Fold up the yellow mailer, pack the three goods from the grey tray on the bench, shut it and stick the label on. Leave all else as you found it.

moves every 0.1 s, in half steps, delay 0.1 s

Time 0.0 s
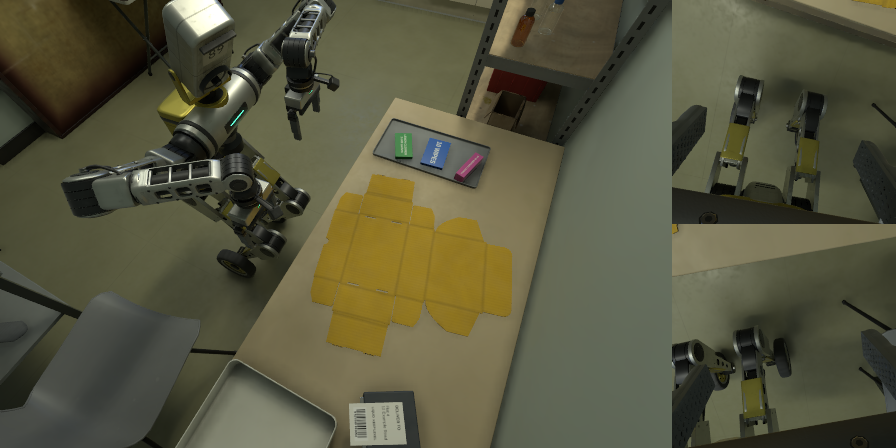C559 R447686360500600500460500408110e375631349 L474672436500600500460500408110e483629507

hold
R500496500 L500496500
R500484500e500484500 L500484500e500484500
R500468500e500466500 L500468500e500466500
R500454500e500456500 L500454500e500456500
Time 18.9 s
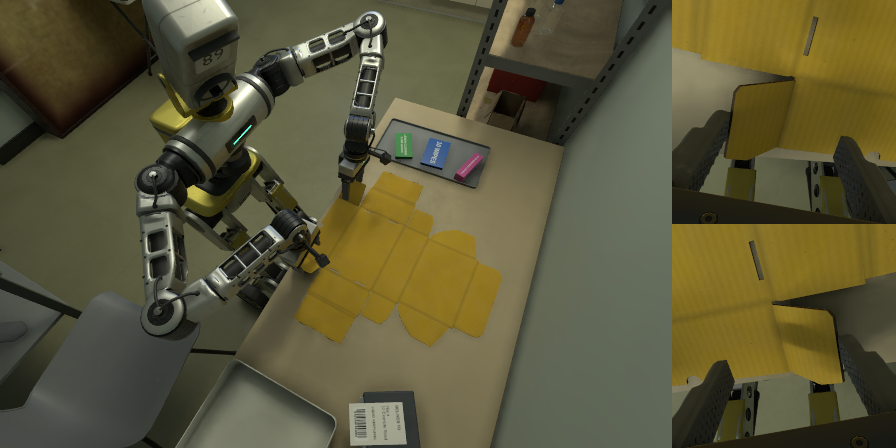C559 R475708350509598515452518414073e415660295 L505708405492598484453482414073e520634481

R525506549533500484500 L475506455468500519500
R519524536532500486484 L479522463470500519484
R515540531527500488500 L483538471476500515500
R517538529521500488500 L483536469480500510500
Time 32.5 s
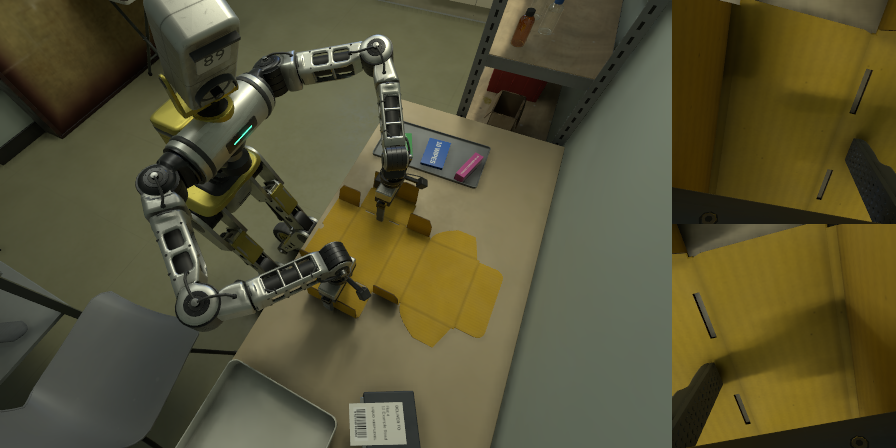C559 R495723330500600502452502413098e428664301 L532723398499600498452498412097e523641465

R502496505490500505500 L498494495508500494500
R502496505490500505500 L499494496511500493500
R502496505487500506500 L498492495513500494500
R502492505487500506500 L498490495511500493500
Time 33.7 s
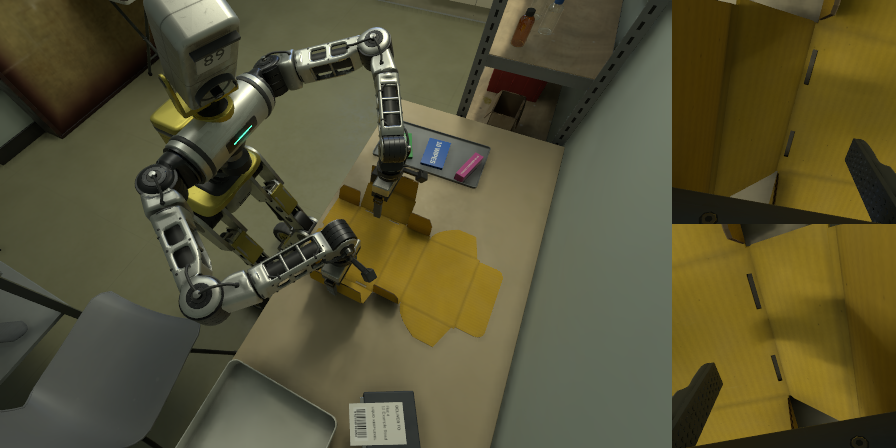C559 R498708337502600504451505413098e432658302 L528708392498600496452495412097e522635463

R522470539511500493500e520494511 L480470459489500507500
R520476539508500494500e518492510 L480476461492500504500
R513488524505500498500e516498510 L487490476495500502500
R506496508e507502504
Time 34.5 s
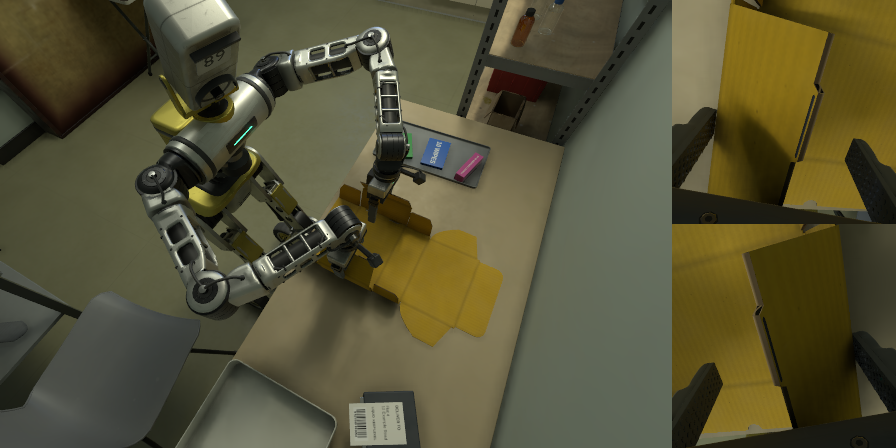C559 R503702345506599512452513413097e436656304 L524702383494599488452486413097e521633460

R469486443 L531486557
R461468428 L539468572
R460450427 L540450573
R465430437 L534430562e485476556
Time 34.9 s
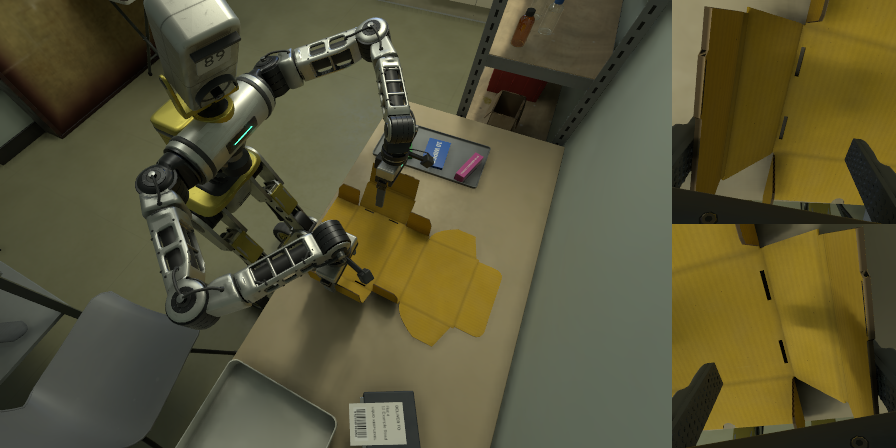C559 R496697333507599512452514413097e428655300 L531697395494599488452486413097e521633470

R476420458500496500496 L520420551502500501484e483470543
R499436508501472492500 L478438539505500498500e483470532
R523464557500444483497 L436468531508500496494e485476526
R537492583499432478500 L413494521510500495500e488482515
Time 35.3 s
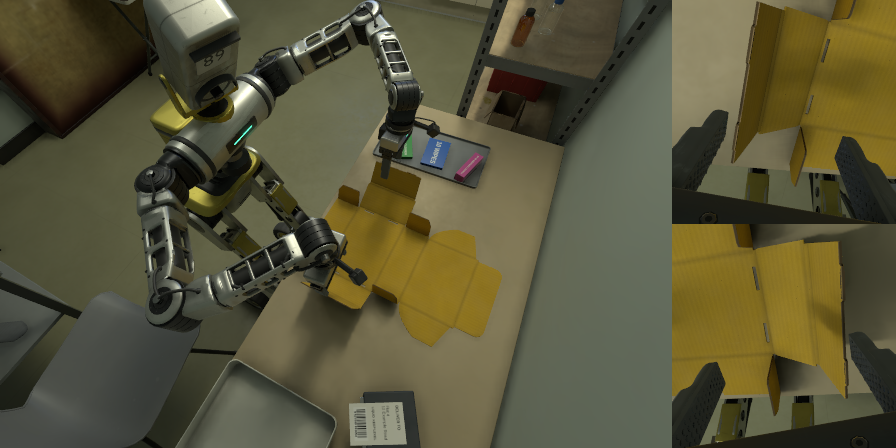C559 R493683329510599513466516407091e422650297 L530683406495599490452488413075e518627481

R543510589499432478497 L409510511510500495493e492480499
R542522586499432478500 L408518504510500495500
R541528584500430477497 L408520504510500495473
R539542577500430477500e536526523 L413532508508500496500e501492485
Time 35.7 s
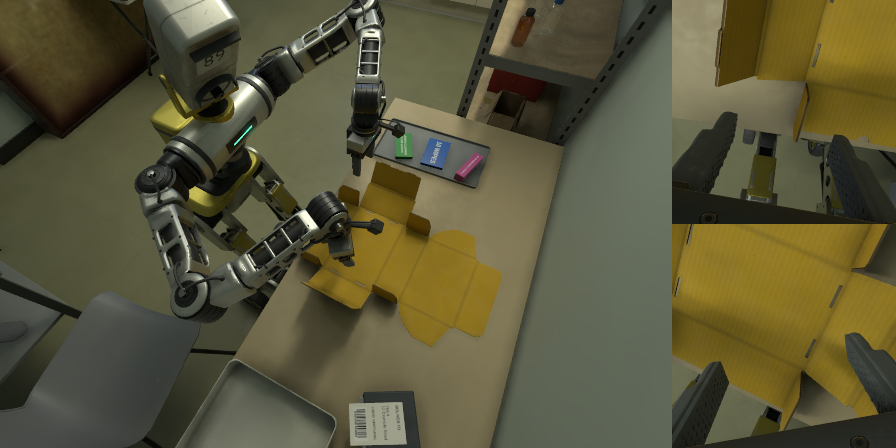C559 R502686348517597519519516403085e432652302 L510685408499600497452497412053e516623482

R536556567499432478497e531532521 L421546509504500499466e503496473
R532568560501432479500e524542521 L429560509e508502471
R530576555501432477497e522548522 L440570509501500503489e513512469
R530582553501436479500e523550525 L459582507e515526467
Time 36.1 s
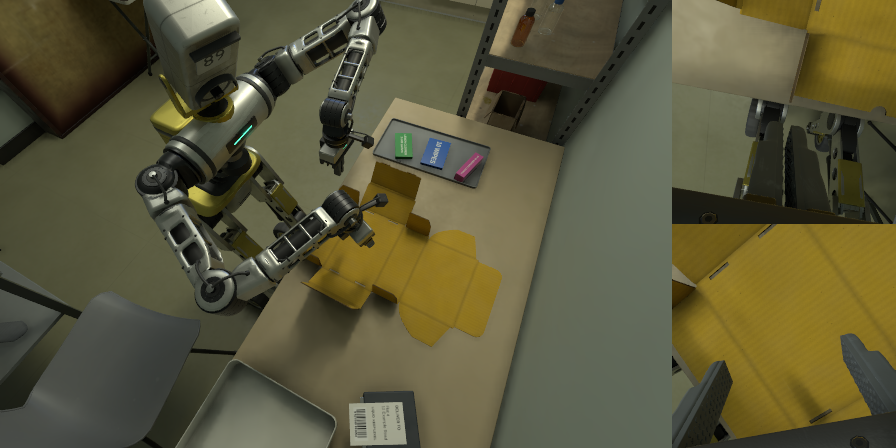C559 R510698362520594529567509426079e439659307 L494696410501600500452500412000e516621476

R530582555500446481500e526546530 L478590503
R529582557500468487500 L492594499
R529578552499488496500 L498588499
R519550532 L502554501
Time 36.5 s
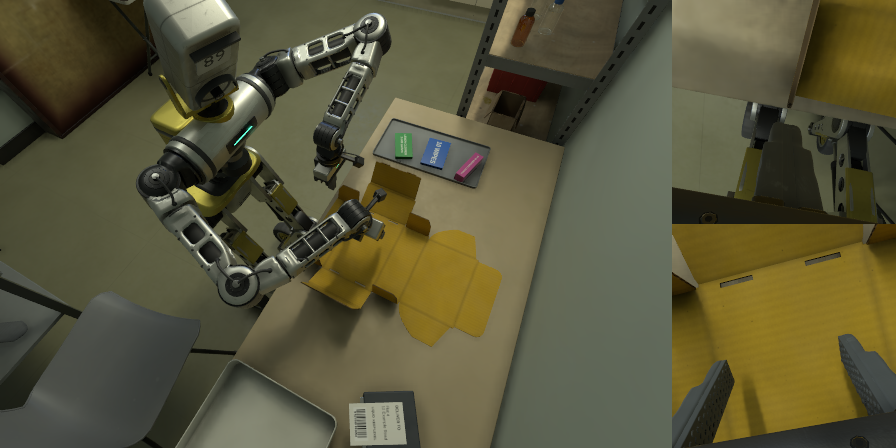C559 R516716374520591536588500452079e445669313 L489716411500600501452500412000e520629469

R507516511
hold
hold
R500508500 L508500494
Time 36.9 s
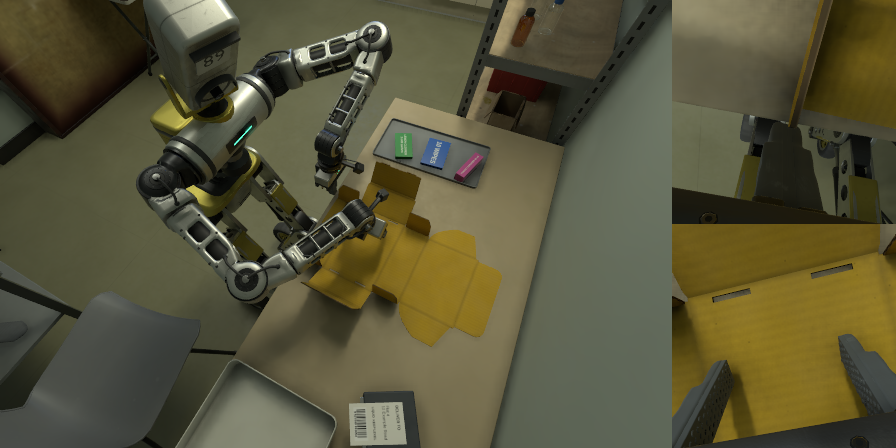C559 R518720377520591535588500452079e447672317 L490720411500600500452500412000e522633467

R500518500 L516500491
R500524500 L516496491
R500524500 L511490493
R498526499 L508486494
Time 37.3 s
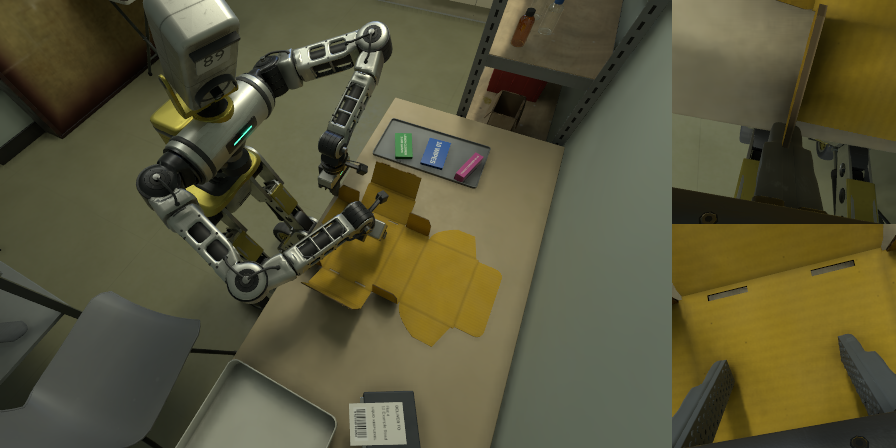C559 R518722377520591536588499452079e447673317 L492719409500600500452500412000e521633467

L510484495
L513478494
L515474493499498497500
L521470488
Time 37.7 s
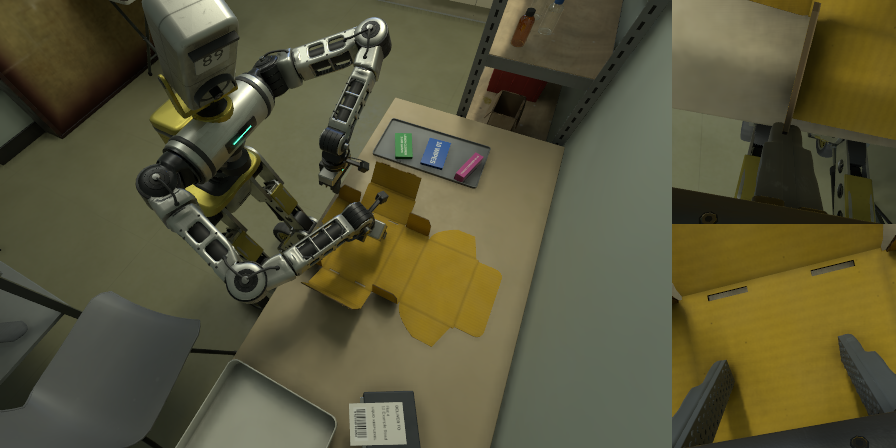C559 R518722377520591536588500452079e447673317 L493715409499600501452500412000e521631468

L526468486
L534468482e494482506
L541470478e494482504
L547474474
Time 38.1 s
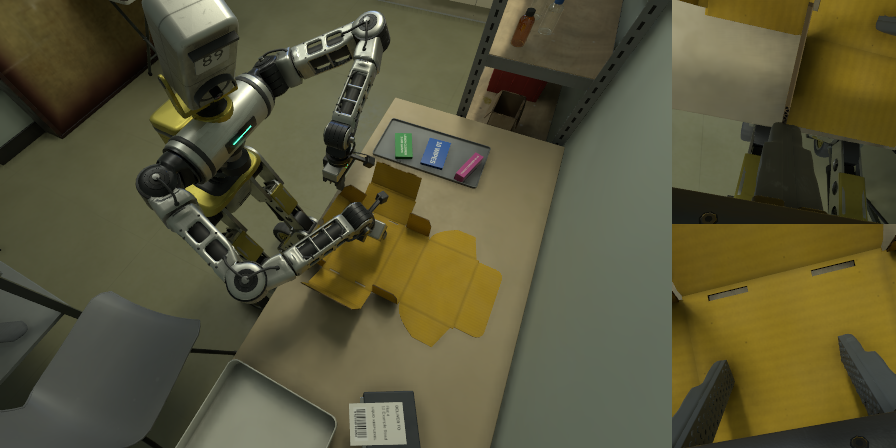C559 R518722377521591536587499451079e447673317 L497708406499600501452500412000e520628470

L551480473
L554488472
L556496473
L553504474
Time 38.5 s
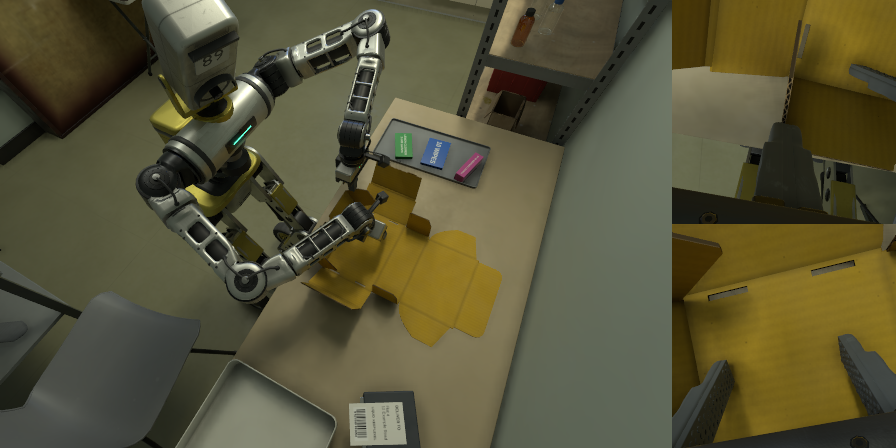C559 R518722377521591536587500451079e447673317 L506703401500600500453500412000e520627469

L549510475
L539512478
L534508482499500497500e501502485
L549478475495500490500e495486490
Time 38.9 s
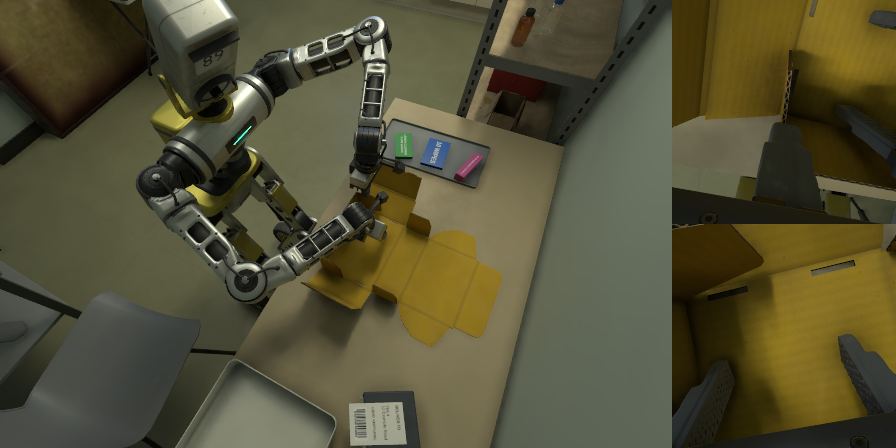C559 R518722377521591536587500451079e447673317 L515704396500600500452500412000e521629466

L570450463491500482500e492478491
L588460452490502480500e496488480
L599488447490502480500e500504468
L606504445488500481500e504516463
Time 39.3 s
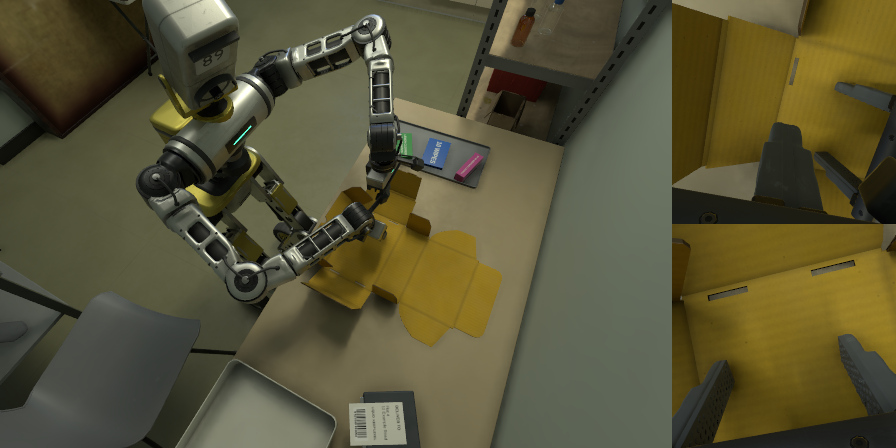C559 R518722377521591536587500451079e447673317 L531697388512599494452501412000e520627462

L606506443488500481500e504520459
L606508443488500479500e502522452
L604516445490500480500
L593538450493500485500
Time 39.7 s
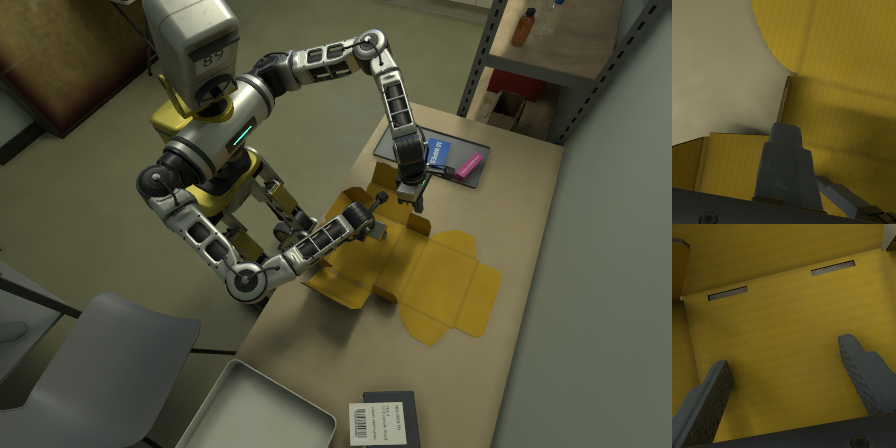C559 R518722377521591536587500451079e447673317 L553698376526595486452500412000e520631453

L579566455495500490500
L552594471
L526602486e498560468
L508570494e498536487
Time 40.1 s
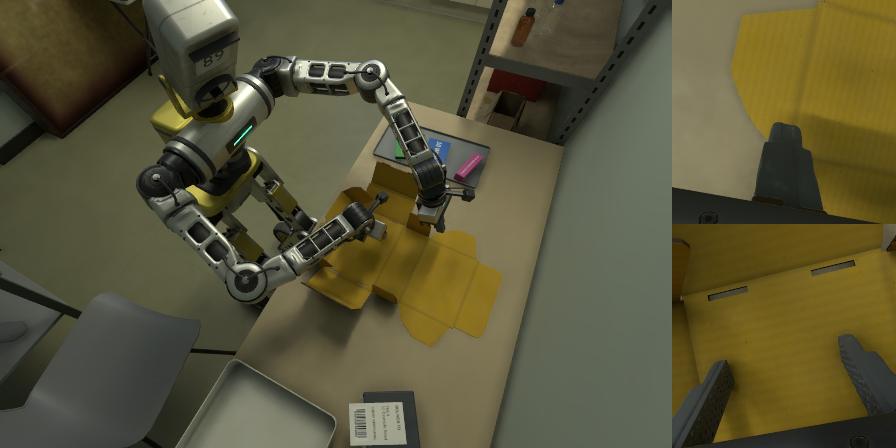C559 R518722377521591536587500451079e447673317 L567713369531594484452501412000e520643442

L501528498e499510496
hold
hold
hold
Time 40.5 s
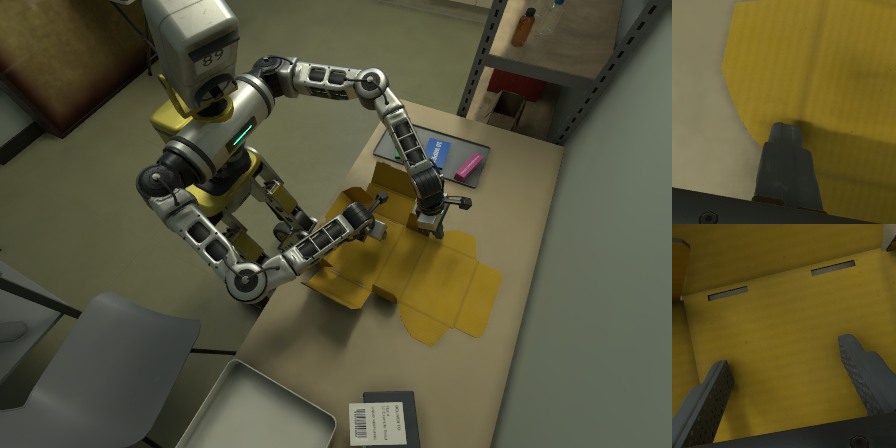C559 R518722377521591536587500451079e447673317 L567719368532593483452500412000e520647440

hold
L504504499
L504506499
L502506501
hold
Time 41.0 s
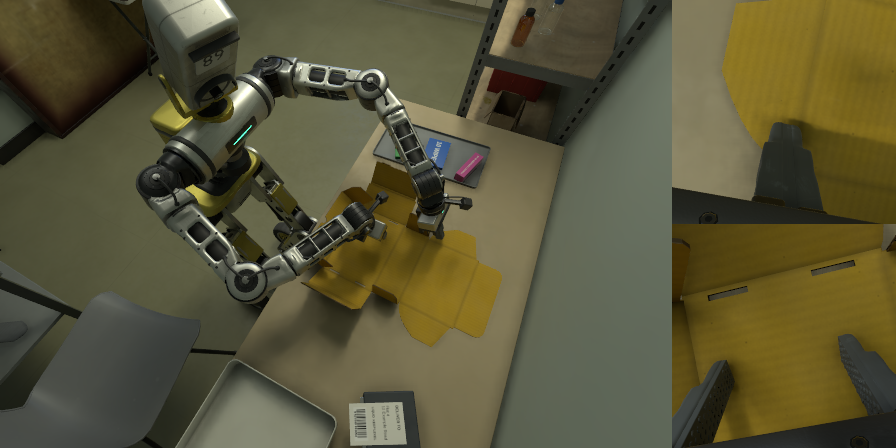C559 R518722377521591536587500451079e447673317 L568719368532593483452500412000e520648439

hold
hold
L494502504
L485502507
L484498509
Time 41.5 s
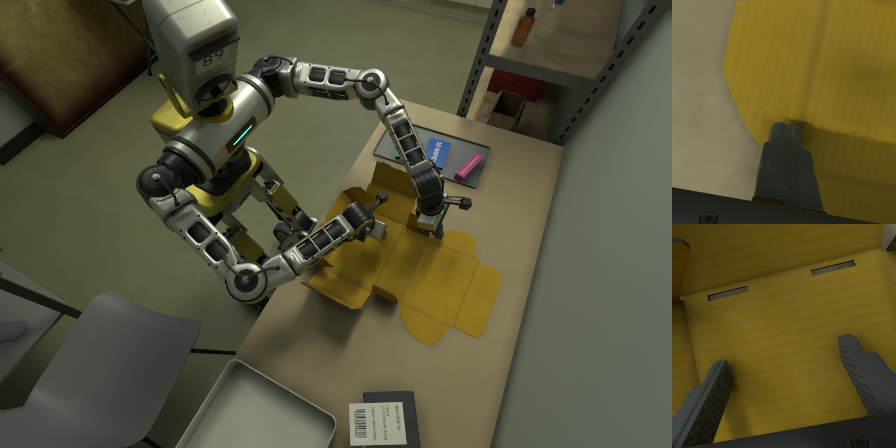C559 R518722377521591536587500451079e447673317 L566719369532593483452500412000e520647441

L485492507501500503500
L487488508
L487486508502500505500
L484482509502500505500
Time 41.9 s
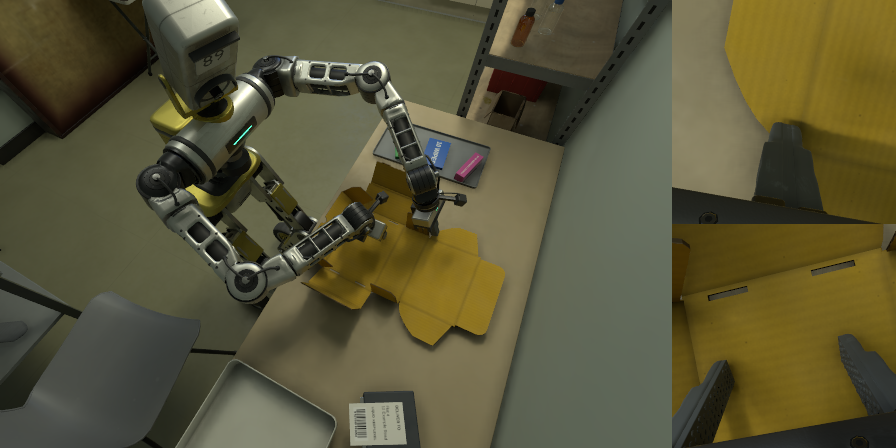C559 R518722377521591536587500451079e447673317 L564717370532593483452500412000e521644443

L480478508502500507500
L480474510504500508500
L477472511505500510500
L469470515507500511500
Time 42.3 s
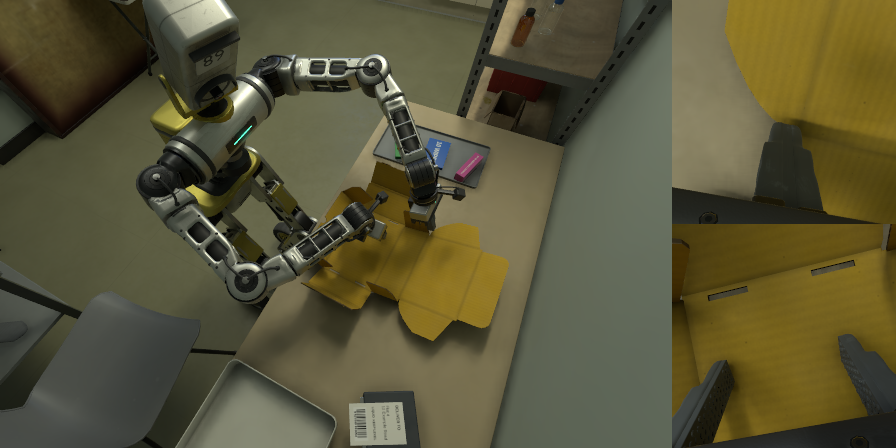C559 R518722377520591536588500452079e447673317 L561712372528595485453500412000e521641446

R498526499497500501500 L462474519508502513500
L456482523508502513500e499476516
L453488526506500513500e499476521
L448494529
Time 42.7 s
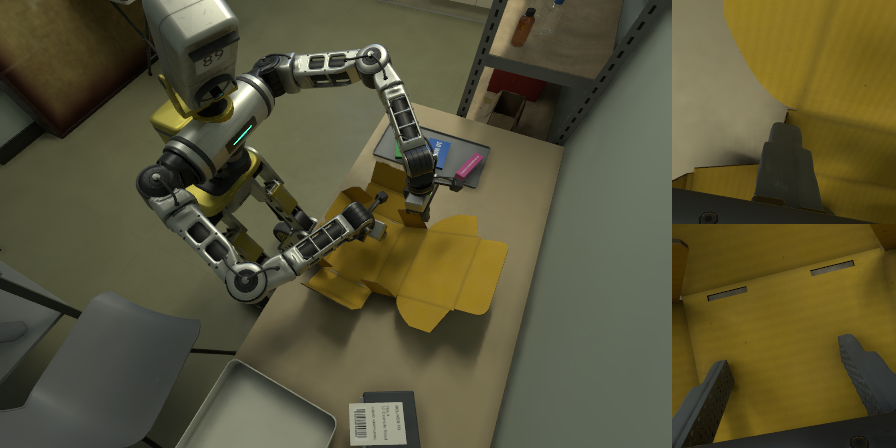C559 R518722377520591536588500452079e447673317 L553704376522597488452500412000e521635451

L448502529504500506500
L448512529
L452518528
L455524525
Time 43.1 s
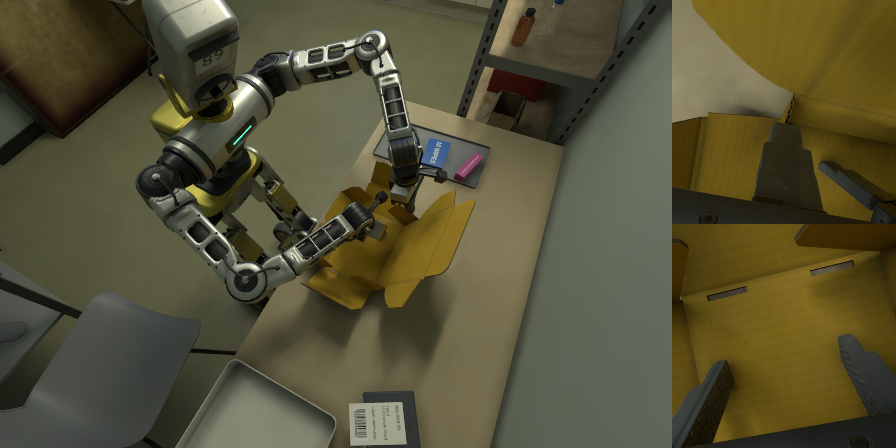C559 R518722377520591536588500452079e447673317 L543703382520597489452500412000e521632457

R497518497497500503490 L465526522e499496515
R489480483490500505500 L479522512
R478436467482500509489 L494518504
R468402457482500511500
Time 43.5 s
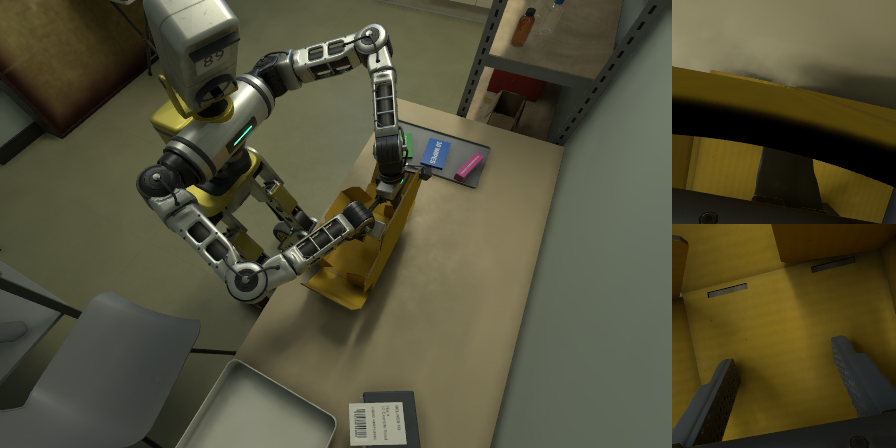C559 R517721376518593533588500452069e447672317 L537705385520598489452500412000e521631459

R455406453481500512497e491430476
R438422447479500512500e474436466
R423440440479500512500
R412462436479500512500
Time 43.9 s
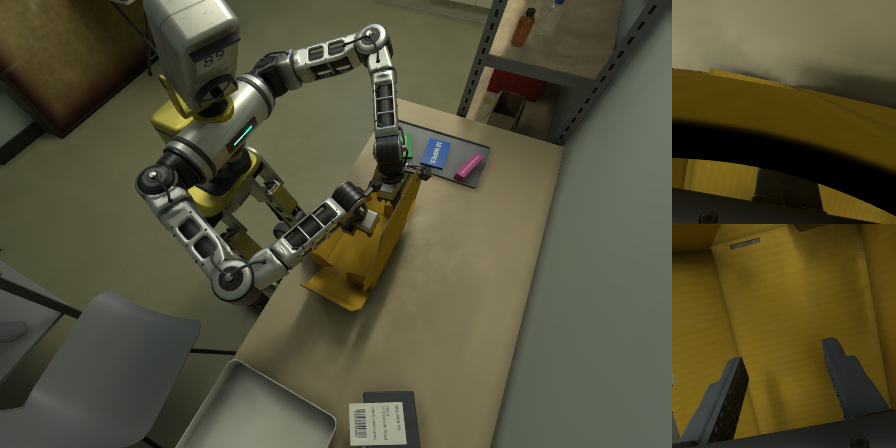C559 R507702366511597520588499452056e445658311 L537705385519598489452500412000e521631459

R408482436481500512500
R403502437481500512500
R410514442481500512500
R456526455
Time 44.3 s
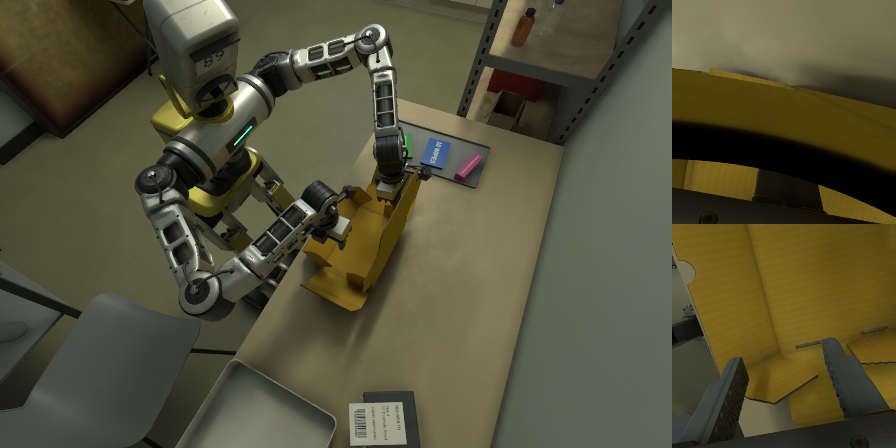C559 R488697353504600505588499452056e432654302 L537705385519598490452500412000e521631459

R509532469496500505500
R536526476
R539512480
R541512478
